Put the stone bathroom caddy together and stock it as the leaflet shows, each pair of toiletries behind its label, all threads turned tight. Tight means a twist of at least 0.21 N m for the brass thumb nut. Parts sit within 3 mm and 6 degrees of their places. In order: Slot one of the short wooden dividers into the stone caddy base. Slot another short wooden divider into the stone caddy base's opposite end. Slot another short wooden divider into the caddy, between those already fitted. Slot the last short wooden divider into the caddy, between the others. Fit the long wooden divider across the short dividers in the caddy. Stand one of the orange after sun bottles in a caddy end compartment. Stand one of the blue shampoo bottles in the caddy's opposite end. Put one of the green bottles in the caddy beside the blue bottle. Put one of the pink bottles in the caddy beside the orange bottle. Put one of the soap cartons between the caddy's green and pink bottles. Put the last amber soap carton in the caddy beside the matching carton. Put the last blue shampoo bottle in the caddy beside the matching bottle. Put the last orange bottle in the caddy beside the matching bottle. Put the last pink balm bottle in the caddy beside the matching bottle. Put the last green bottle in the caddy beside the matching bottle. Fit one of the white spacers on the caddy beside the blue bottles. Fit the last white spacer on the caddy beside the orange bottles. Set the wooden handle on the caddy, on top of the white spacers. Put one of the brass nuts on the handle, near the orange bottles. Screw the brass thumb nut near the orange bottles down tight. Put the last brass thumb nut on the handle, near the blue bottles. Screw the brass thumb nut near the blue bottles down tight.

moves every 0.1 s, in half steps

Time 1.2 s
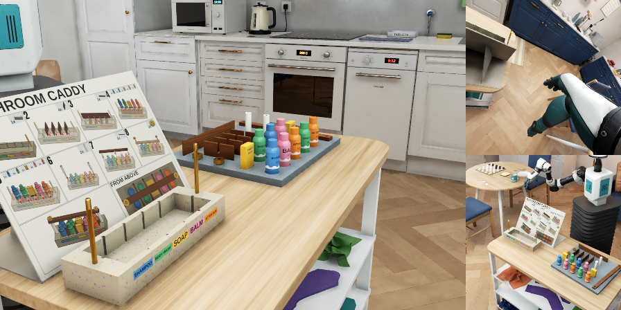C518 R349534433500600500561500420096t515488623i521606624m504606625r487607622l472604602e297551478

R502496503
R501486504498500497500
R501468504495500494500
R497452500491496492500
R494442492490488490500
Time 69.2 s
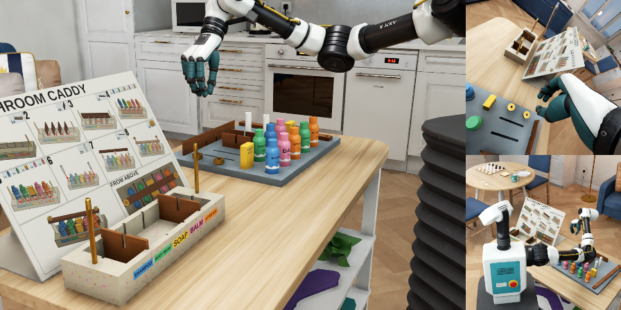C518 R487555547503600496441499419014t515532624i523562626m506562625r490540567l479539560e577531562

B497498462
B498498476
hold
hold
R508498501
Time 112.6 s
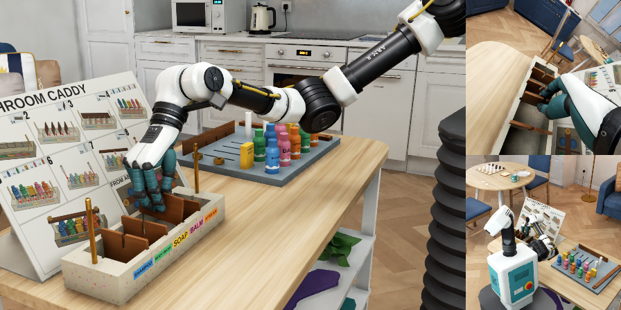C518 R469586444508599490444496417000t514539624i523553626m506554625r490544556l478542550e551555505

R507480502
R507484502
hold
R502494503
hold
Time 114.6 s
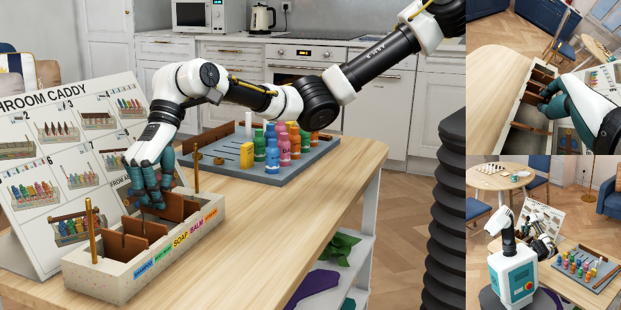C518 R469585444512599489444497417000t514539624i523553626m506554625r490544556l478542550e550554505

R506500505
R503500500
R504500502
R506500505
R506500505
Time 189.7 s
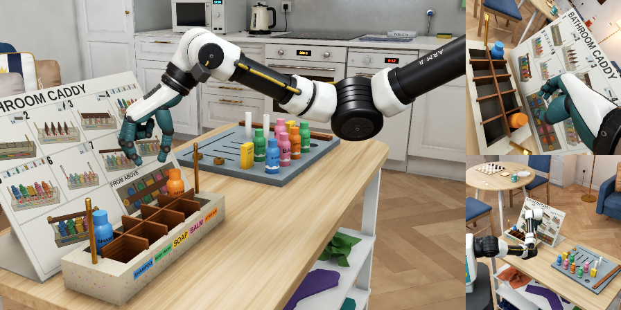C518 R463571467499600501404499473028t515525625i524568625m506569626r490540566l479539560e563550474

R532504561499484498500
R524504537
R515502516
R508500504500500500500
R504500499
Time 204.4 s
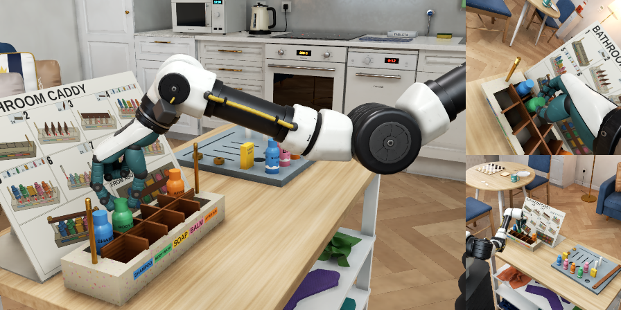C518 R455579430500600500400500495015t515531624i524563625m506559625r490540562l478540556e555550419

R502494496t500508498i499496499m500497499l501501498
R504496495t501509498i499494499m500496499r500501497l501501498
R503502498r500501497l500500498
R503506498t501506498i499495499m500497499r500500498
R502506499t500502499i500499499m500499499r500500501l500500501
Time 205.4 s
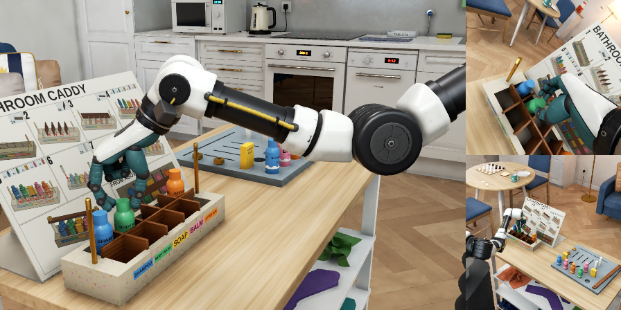C518 R455579430500600500400500495027t515526624i524569626m506566625r490541561l478540556e556550418

Rr500501503
Rr500500502l501499502
Rr500500502l500500502
hold
Rr500500502
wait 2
R504500499
R507500499t500505500i500495500m500496500
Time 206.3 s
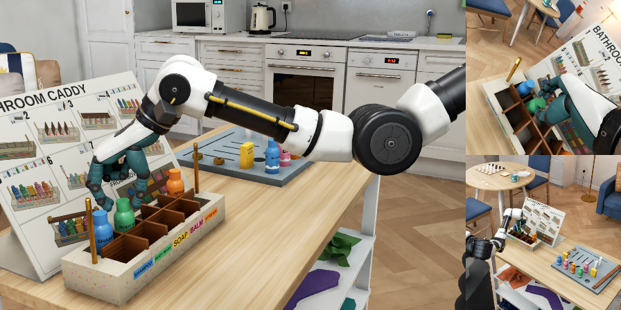C518 R456579430500600500400500495029t515525624i524568625m506569625r490541566l479539559e556551418

R507500499
Ri500494500
Rt500504500i500494500m500496500
Rt500504500i500494500m500496501
Rt500499500i500499499m500496500
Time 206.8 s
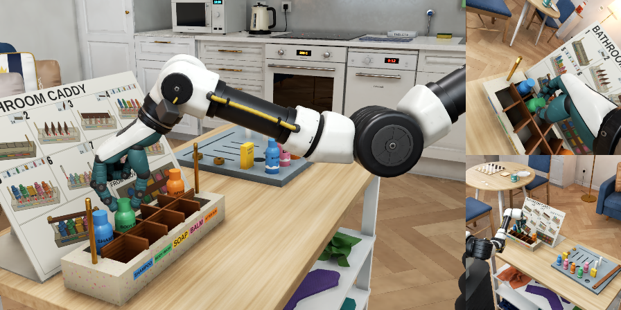C518 R456579430499600500400499495018t514530625i524562626m506563625r490541566l479539559e556551418

Rm500495500
Ri499500499m500495500
Rm500495500
Ri500501500m500498500
Rt501506499i500499500m500499499
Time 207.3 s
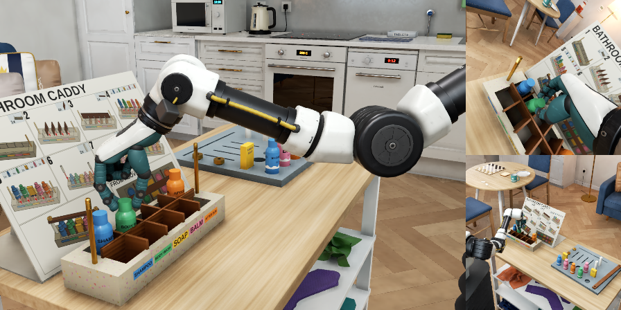C518 R456579430500600500400500495017t515528624i524562625m506557626r490541566l479539559e556551418

Rt501508498i500498499r500500497l500501498
Rt501507499m500498499l501500497
R502496496i499496499m500497498r500500497l501500497
R500494497t500506499m500496498r500500497l501501498
Rt500507498i499495499r500500497l500500498
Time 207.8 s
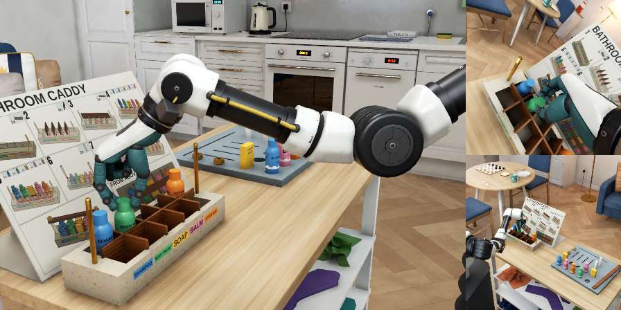C518 R456578430500600500400500495014t515530624i524562625m506557625r490541562l479539556e556551418

R500498497t500509498i499494499m500496499l500500498
R500502497r500500497l500500498
R500506497t501507498i500496499m500497499
Rt500502499i500499499m500499499r500501500l500500501
Rt500499500i500502500m500501500r500500502
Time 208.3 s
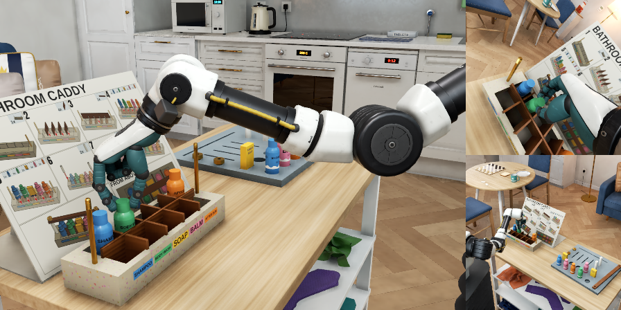C518 R456579430499600500400499495014t514530624i524562625m506557625r490541559l479540554e556551418

Rt500497500i500504500m500504500
Rt500495500i500505500m500506500
Rt501494500i500506500m500511500r500500502l500500502
Rt501497500i500503500m500508500
Rr500500502
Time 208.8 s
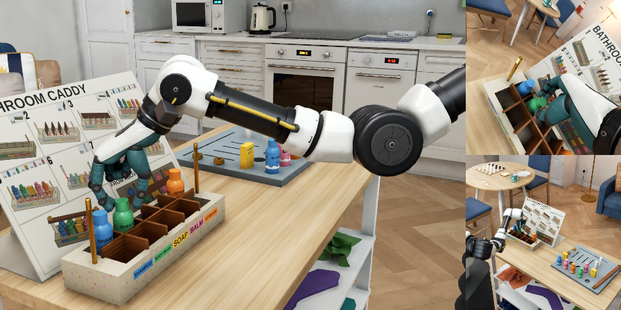C518 R456579430500600500400500495028t515524624i524568625m506567625r490541562l478539557e556551418

Rr500500502l500500502
hold
Rr500500502
Rr500500502l501500501
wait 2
R503486500l500500501
R505472509500502500500
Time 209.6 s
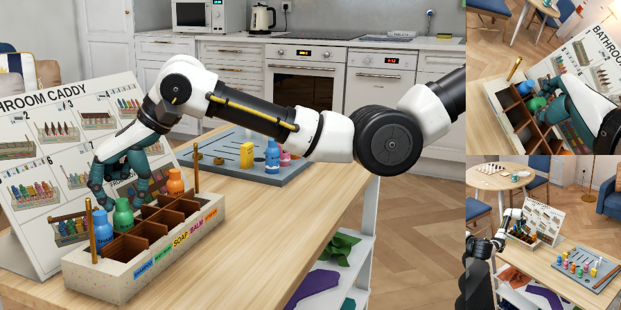C518 R456578430500600500400500495029t515524624i524568625m506568625r490540566l479539559e556551418

R512462531500506500500
R522464554500512500500
R530466578500518500500
R535466594502524499500t500498500i500502500m500502500
R540464603502530499500
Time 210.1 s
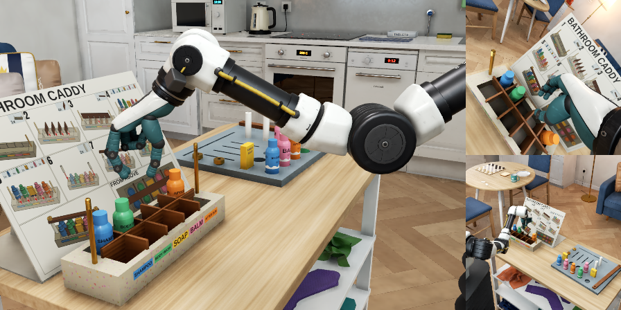C518 R460570442499600500400499505029t515524624i524568625m506568625r490540566l479539560e556552426

R543464604500532500500t500499500
R544464602500534500500
R545464604500536500500
R548476604502538499500
R552490606500538497500
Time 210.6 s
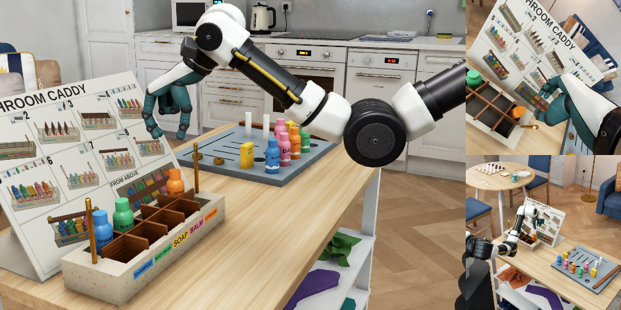C518 R471561469499600500406499534032t515523624i524570625m507570625r490540566l479539560e559554440

R552502606499540498500
R554506605500540500500
R557510605502542499500
R558510604502540499500
R560510603500538500500
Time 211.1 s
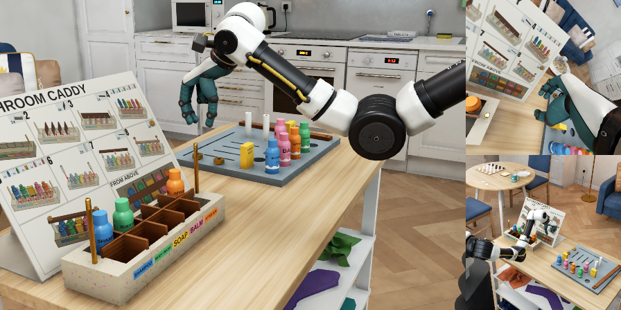C518 R486562499500600500426500567032t515523624i524570625m507570625r490540566l479539560e567556456

R560508603500536500500
R561510602502534499500
R563508600503532500500
R567510600502528499500
R567508600500522500500
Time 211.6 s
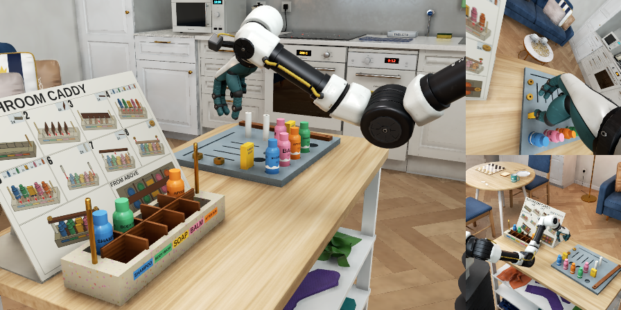C518 R499564523500600500446500584032t515523624i524570625m507570625r490540566l479539560e578555473

R569510598500514500500
R571510597
R572508593
R572508593
R574508592
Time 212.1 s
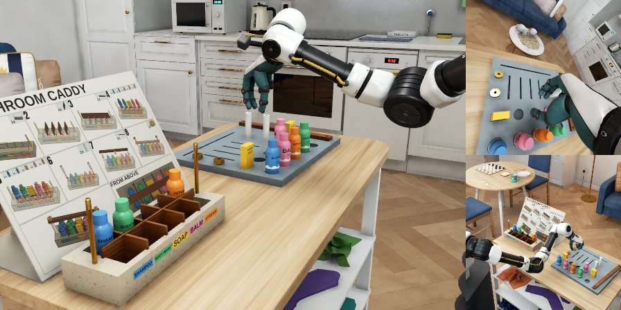C518 R518566550500600500453500588032t515523624i524570625m507570625r490540566l479539560e595549490

R572510589
R568512581
R559516566
R543524545
R526530523
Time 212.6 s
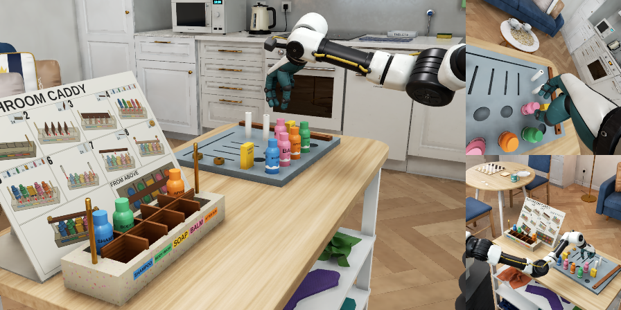C518 R533570570500600500453500588032t515523624i524570625m507570625r490540566l479539560e607542499

R512530509
R506520501
R503510498
R502504496
hold
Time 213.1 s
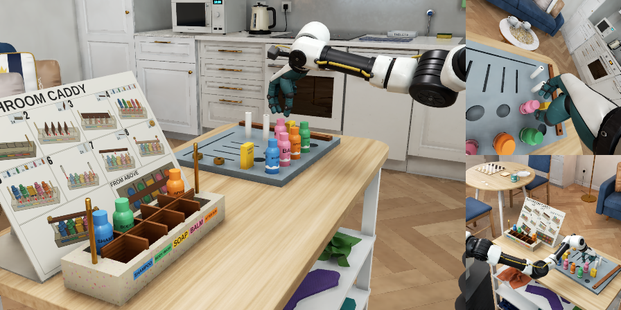C518 R535575571500600500453500588032t515523624i524570625m507570625r490540566l479539560e609543498

hold
R503500498
hold
R505500496
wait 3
R504514495
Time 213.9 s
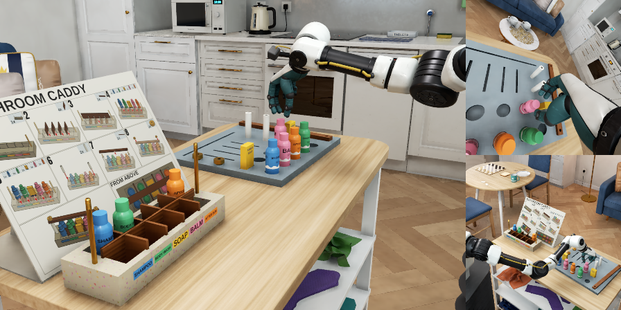C518 R535575571500600500453500588032t515523624i524570625m507570625r490540566l479539560e609543498

R504528495
R505534496
R503530498
R503518498
hold
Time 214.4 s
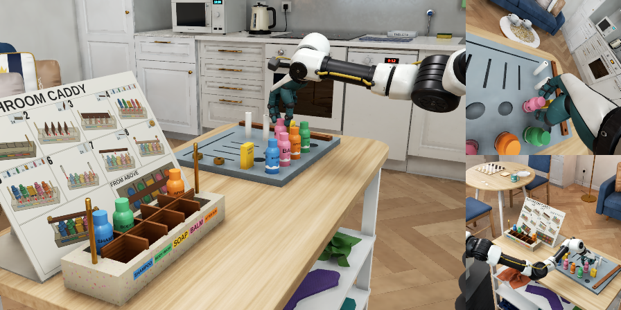C518 R535582571500600500453500588032t515523624i524570625m507570625r490540566l479539560e609545497

hold
Rt500505500i500495500m500496500
hold
Rt500505500i500495500m500496500
Rt500504500i500495500m500496500
Rt500504500i500495500m500496500
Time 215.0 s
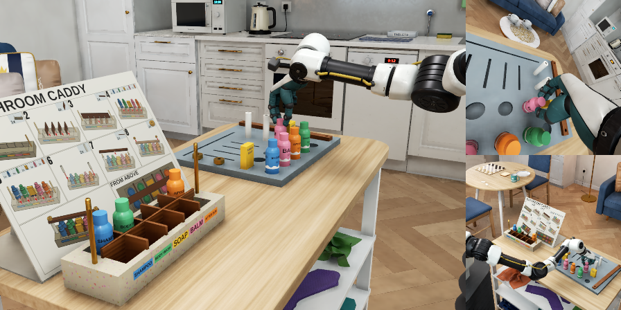C518 R535581571500600500453500588021t515529624i524564626m506566625r490540566l479539560e609545497

Ri500495500m500496500
Rt500499500i500499500m500496500
Rm500496500
Rm500495500
Rm500495500
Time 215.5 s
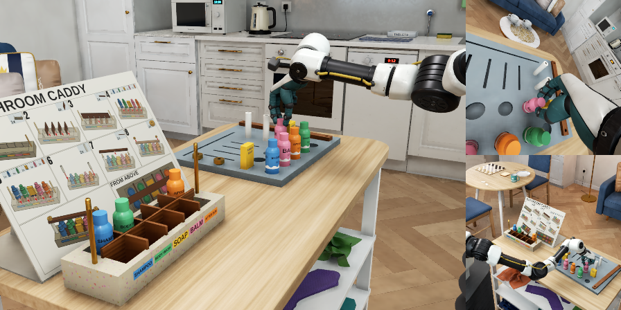C518 R535581571500600500453500588017t515528624i524562626m506559625r490540566l479539560e609545497

Rm500495500
Rt500504499i499497499m500500499
Rt500509498i499495499m500499499r500500498l500500498
Rt500508498i499496499m500500499r500500497
Rm499498499l501500497
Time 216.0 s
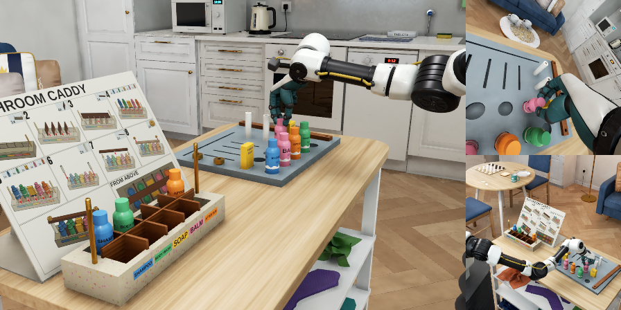C518 R535581571500600500453500588014t515530624i524561626m507558625r491541565l479539559e609545497

Rt501508498i499495498m499497498r500500497
Rr499500497l501501497
Rt501508498i499494498m500497499
Rr500500497l500500498
Rl500500498
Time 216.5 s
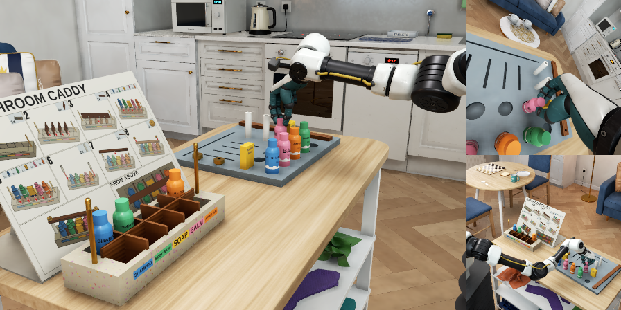C518 R535582571500600500453500588013t515530624i524561625m506557624r490540560l479540555e609545497

R503492498r500501497l500500498
R503478498
R497462490r500501498l500501498
R487450480
R471446459
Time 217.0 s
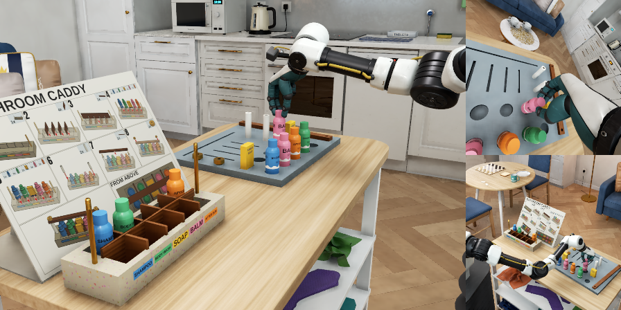C518 R533574569500600500453500588013t515530624i524561625m506557625r490541557l478541552e609543498

R452450436500498500500m500498499r499501499l500501499
R440456420t501510498
R435458414500498500500t502511497i499493498m500497499r499501499
R436460411t502512497i499492498r500501499
R436460408500498500500
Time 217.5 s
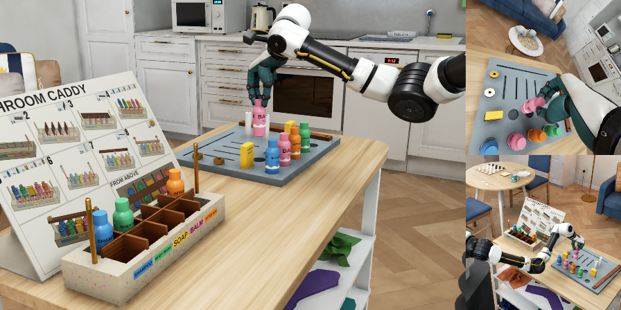C518 R517563548500600500452500588013t515531624i524561626m506557625r490543556l478542551e596548491

R438468407m500496498
R435478404500498500500
R437486400500498500500
R440488400
R441488399500498500500
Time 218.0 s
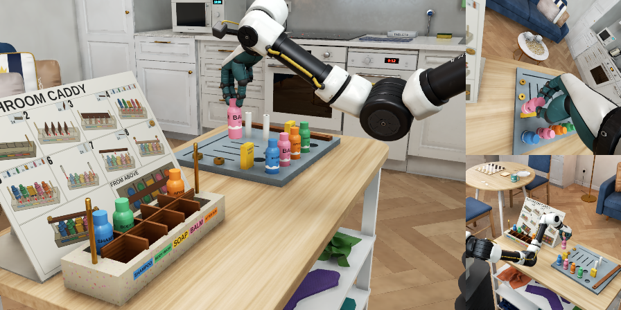C518 R503558527500600500451500587013t515531624i524561626m506557624r490543556l478542551e577553474

R441488399499496498500
R445488396
R446488395500498500500
R448488394500498500500
R449488395
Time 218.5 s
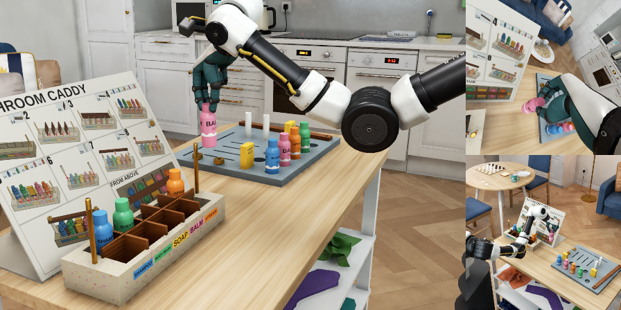C518 R487554499500600500449500586013t515531624i524561626m506556624r490543556l478542551e562552454

R449488392500498500500
R452488390
R455488390500496500500
R458490391
R458496391
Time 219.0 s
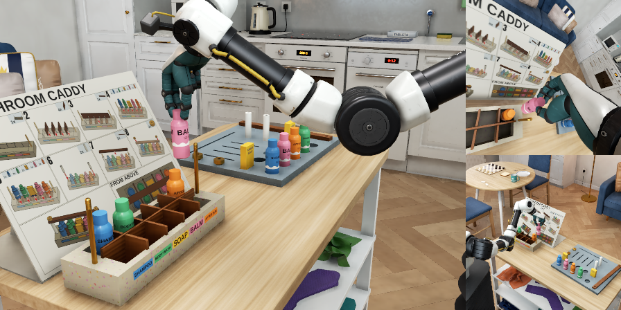C518 R475552472501600500447500585013t515531624i524561626m506556624r490543556l478542551e554547433

R461504391
R467518402498498501500
R475534418
R485544448
R494548476
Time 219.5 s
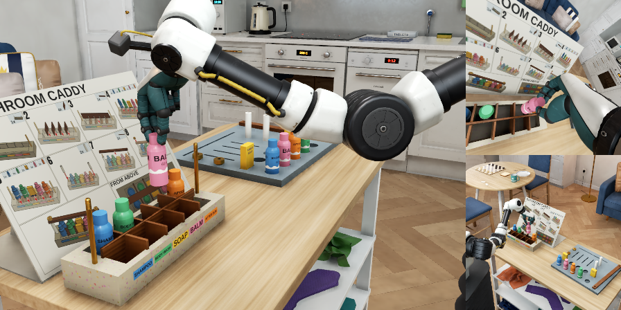C518 R468558452500600500446501584013t515531624i524561626m506556624r490543556l478542551e552545419

R501538494
R502526499
R502512499501500502500
R503508498
hold
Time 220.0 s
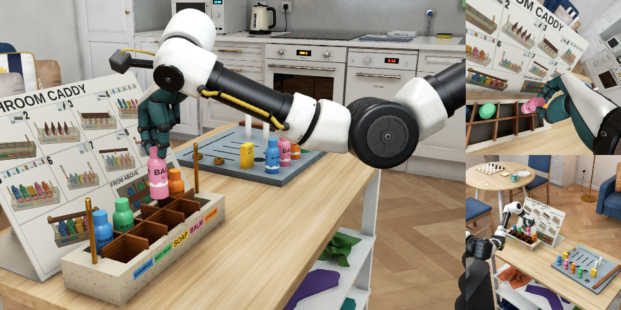C518 R468564452500600500446500584013t515531624i524561626m506556624r490543556l478542551e554548418

hold
hold
hold
R502500499
R500500500i498491497m500497499
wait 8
R504508499501502502500
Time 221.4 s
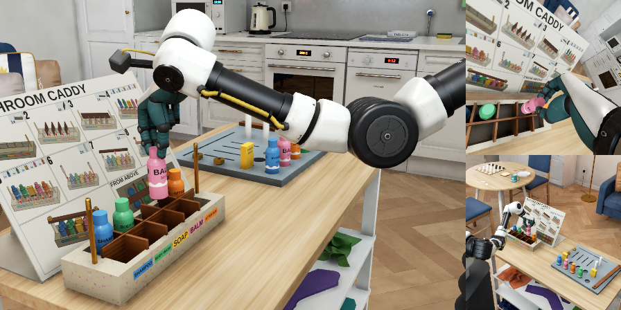C518 R468564452500600500446500584013t515531624i523561626m506557625r490543556l478542551e554548418

R507516502501504504500
R507534499501504504500
R504548499
R503556498
R502552499
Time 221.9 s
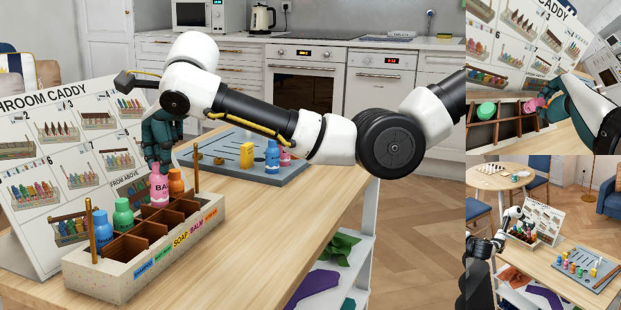C518 R468572453498600500448499585013t515531624i523561626m506557625r490543556l478542551e557553418

R502540499
R502530499t501508498i499493498m500498499
Rt500503499i500498499m500499499
Rt500499500i500501500m500501500
Rt500497500i500503500m500503500
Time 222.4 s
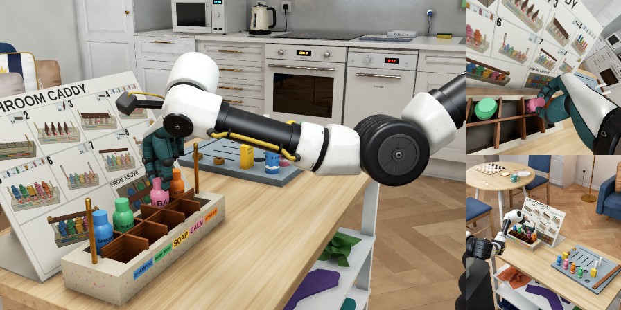C518 R468579453498600500448499585015t515530624i524562626m506557625r490543556l478542551e559555418

Rt500495500i500505500m500505500
Rt500493500i500507500m500512500r500498504l500498504
Rt500497500i500505500m500509501r500499503l500499503
Ri500502500r500498507l501498506
Rr500499504l501500503
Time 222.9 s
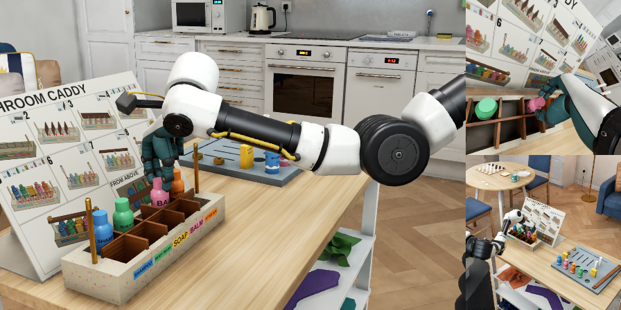C518 R468579453498600500448499585029t515524624i524569626m506568625r490541560l478540554e559555418

Rl500500503
Rr500500502l500500502
Rr500500502
Rr500500502
Rr500500502l501500501
R502494499r500500502
R501482502
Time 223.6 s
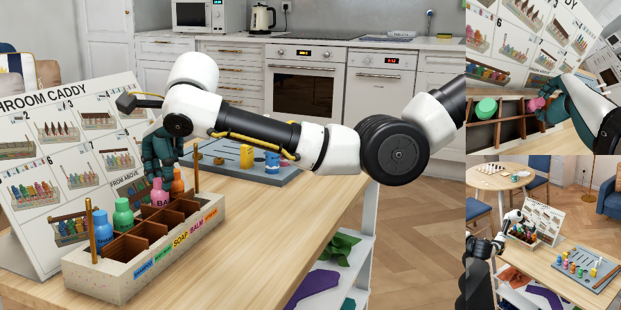C518 R468578453498600500448499585029t515525624i524569626m506569626r490540565l479540559e558554418

R497470515l500499501
R493466536500498500500
R489472561500492500500
R492482585500486500500
R502494597500482500500
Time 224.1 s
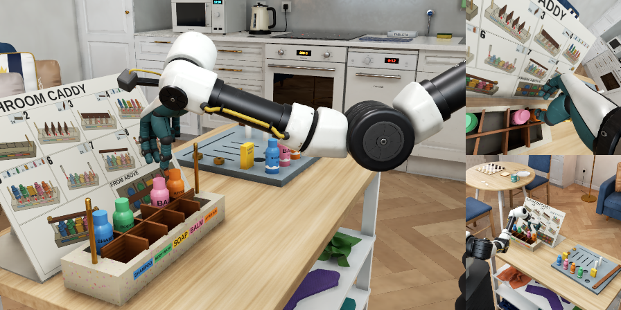C518 R466572464498600500444499583029t515525624i524569626m506569626r490540566l479539560e555551426

R519500602500480500500
R539508599500478500500
R558514591500478500500
R569516576500480500500
R573514558502484499500
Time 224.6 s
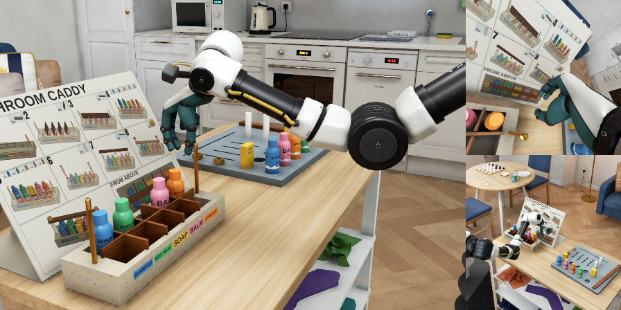C518 R476574488498600499430499571029t515525624i524569626m506569626r490540566l479539560e564558445

R566510540502488499500
R555508525500492500500
R538506516
hold
hold
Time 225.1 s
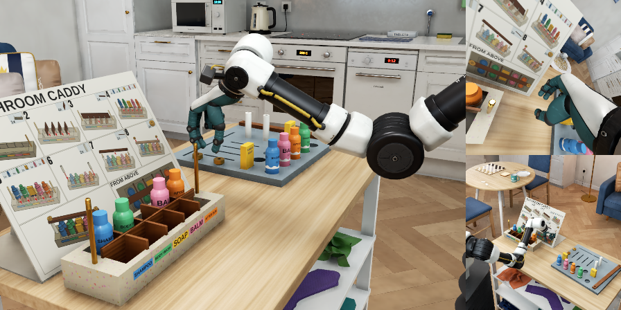C518 R488575495498600500425499567029t515525624i524569626m506569626r490540566l479539560e574565454

hold
hold
R503500498
B498495497
B496486492
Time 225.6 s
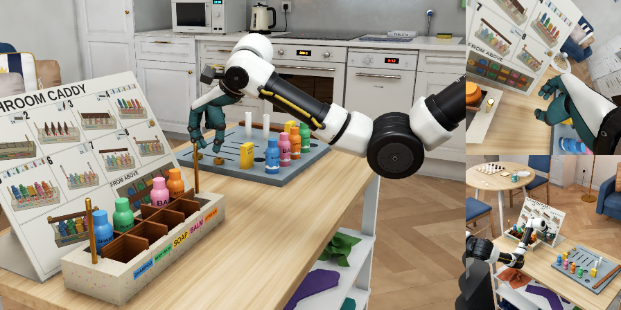C518 R488575496499600500426499567029t515525624i524569626m506569626r490540566l479539560e574565454

B493475487
B490466483
B488460480
B488456478
B488456478
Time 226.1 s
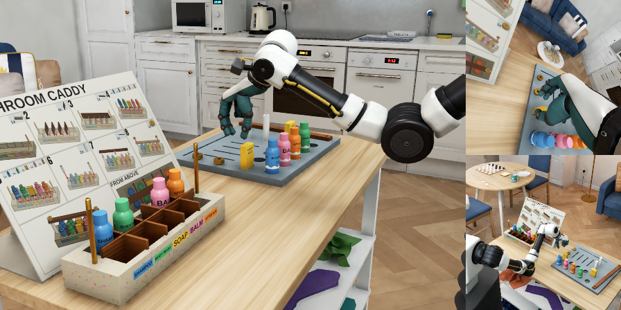C518 R505576525498600499431499572029t515525624i524569626m506569626r490540566l479539560e587565474

B488459479
B490464481
B492472485
B495481490
hold
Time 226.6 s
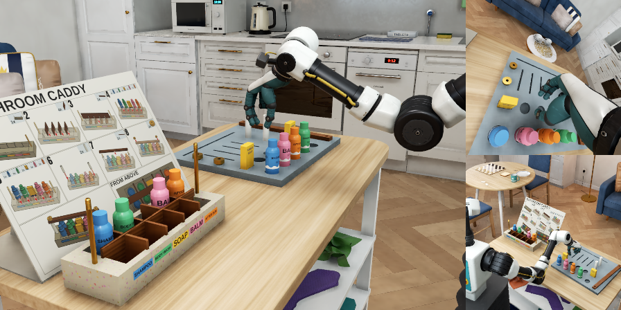C518 R519575545498600499435499576029t515525624i524569626m506569626r490540566l479539560e599564491

hold
hold
hold
hold
hold
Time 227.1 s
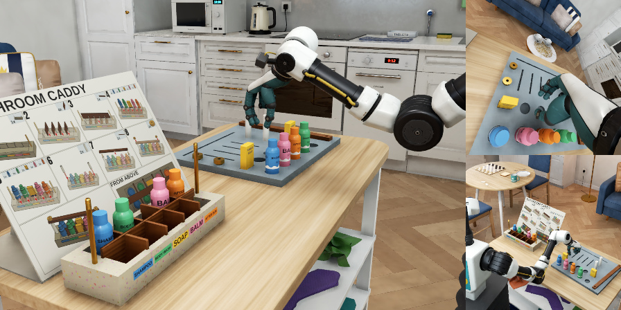C518 R519575544498600500435499576029t515525624i524569626m506569626r490540566l479539560e599564492

hold
hold
hold
hold
hold
